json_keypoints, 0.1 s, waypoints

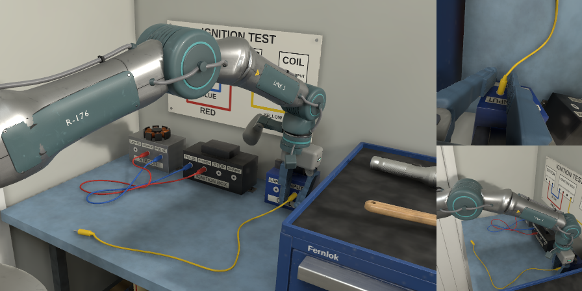R 773 -98 841, 0 7 -100, -5 100 7, 24. Base. Camera -113 -529 1351, 76 54 -36, 59 -81 3
{"arm": {"points": [773.1, -107.1, 960.5, 773.8, -120.3, 839.2, 771.4, -76.6, 842.4]}, "base": [0.0, 0.0, 0.000]}

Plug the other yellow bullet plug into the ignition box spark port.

{"arm": {"points": [770.6, -105.4, 977.7, 770.3, -119.2, 856.5, 768.0, -75.5, 859.4]}, "base": [0.6, 0.5, 0.000]}
